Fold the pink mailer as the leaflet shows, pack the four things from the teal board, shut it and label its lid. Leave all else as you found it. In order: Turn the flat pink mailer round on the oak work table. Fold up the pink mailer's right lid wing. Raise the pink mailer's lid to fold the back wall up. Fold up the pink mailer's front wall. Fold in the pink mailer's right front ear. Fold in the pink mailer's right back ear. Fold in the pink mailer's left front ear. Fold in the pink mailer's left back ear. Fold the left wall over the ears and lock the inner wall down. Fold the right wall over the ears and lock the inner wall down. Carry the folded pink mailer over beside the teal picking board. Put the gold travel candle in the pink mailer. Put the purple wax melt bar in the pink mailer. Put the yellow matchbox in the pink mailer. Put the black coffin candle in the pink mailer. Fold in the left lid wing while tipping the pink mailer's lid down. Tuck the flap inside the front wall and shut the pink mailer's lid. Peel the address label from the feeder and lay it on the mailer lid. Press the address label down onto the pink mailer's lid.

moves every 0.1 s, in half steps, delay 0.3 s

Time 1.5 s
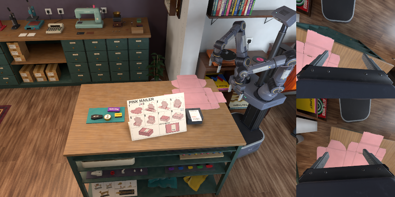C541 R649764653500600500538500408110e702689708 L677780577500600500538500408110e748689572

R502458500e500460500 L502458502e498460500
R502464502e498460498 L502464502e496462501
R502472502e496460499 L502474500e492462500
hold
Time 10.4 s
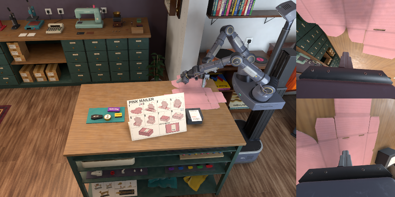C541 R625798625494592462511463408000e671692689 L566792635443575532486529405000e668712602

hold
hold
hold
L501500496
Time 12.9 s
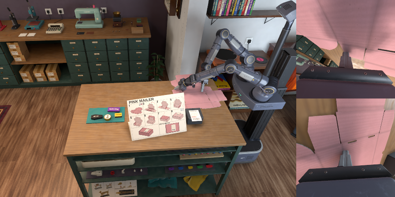C541 R626812630493591460512461409000e664699692 L564811635442574534486531406000e662724599

R493516587 L570522441501500453500e497494486
R484516573 L575522436500500449500
R478514551 L573522436500500451500
R473516526 L569522435499500465500
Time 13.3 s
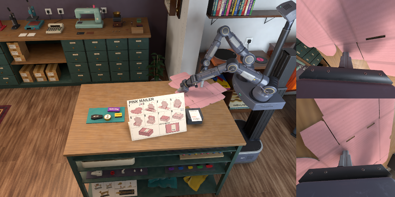C541 R628812648493591460512461409000e669699705 L572811628457583535491535407000e662719595

R469514508 L570520431500500478500
R469514490 L569518429
R468514474 L569518427496502493500
R467514458 L570520421
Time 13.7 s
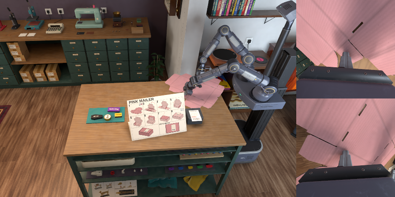C541 R623812659493592461512462408000e671701711 L585812616482591537502538408000e662717590

R469516445 L568520421
R475516438 L564516424e515474460
R481514435 L561516429e515480460
R482514430 L557516429e514484458
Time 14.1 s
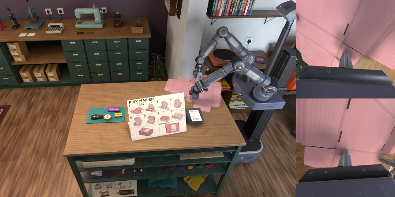C541 R616812655494592462511463408000e667704707 L598812602485592537503538408000e666708580

R485514427 L556516432e514486456
R489514435 L545516442e509492465
R493516442 L539516449
R498516462 L528516466
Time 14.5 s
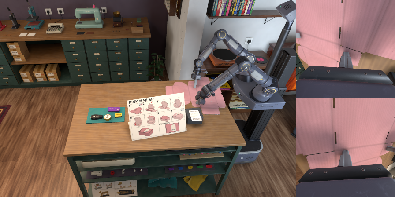C541 R611812642494592462512463408000e662706698 L608812587486592537503538407000e670701571

R502516477
hold
hold
R525514495 L516514499
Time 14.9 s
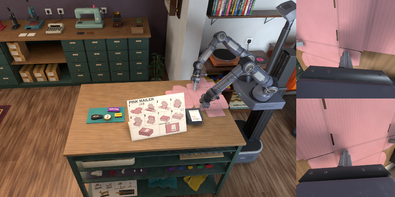C541 R609812634493593463511464408000e659707691 L614812578486592537503538408000e672699564

R543514500 L523514502
R543514502 L523514504
R529516500
hold
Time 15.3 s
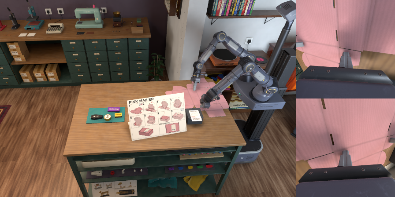C541 R609812633492592462512463408000e659706691 L615812578486592537503538407000e673699564

hold
R514498499 L513496504
R511482502503502495500e505492505 L508480509500500498500
R484472520509514494500e506488491 L479470529492504510500
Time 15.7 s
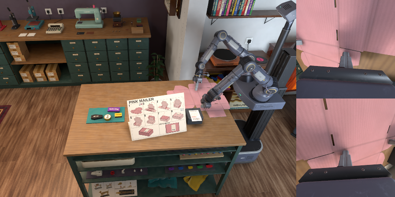C541 R613812633491592462512463408000e661704692 L616812578486592536503537407000e674698564

R451470542518526490500 L449468549484510524540
R428482557526538487500 L428482567480512531500
R415494566532544485500 L415498576476514535500
R414502568534546485500 L412506581475514536500
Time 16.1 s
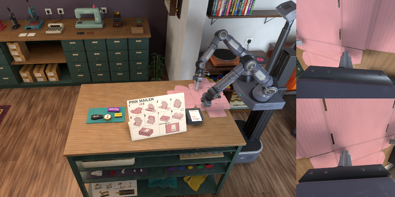C541 R612809635492593465507465406000e662702692 L615809580485593534501535406000e675695567

R417502566532546485500 L414504580475514538500
R438514545523534491500 L421504575476512535500
R463528520513520495500 L438506557481510528500
R483522505 L464512534489506516500
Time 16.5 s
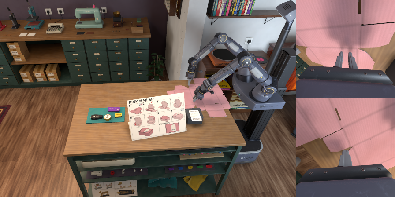C541 R595807648496599488475487404000e658706681 L598808596465591521485517403023e673697582

R494510501 L489520508
R500510498 L500524500
R501518494 L504524497
R495516485 L504516497
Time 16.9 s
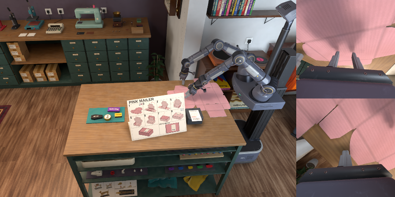C541 R585811655500600499458500409000e652717674 L584809609449585513476500403040e671704597

R491506477
R492494479500500500500
R494484481
R498474482 L504518501
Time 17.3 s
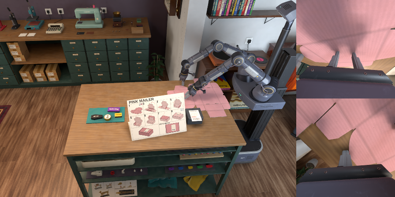C541 R584814654500600500458500409000e651719673 L584812609448584513476500403040e669706596

R502470481
R502470477489500504500
R503472475481500508500
R504476471468498515500
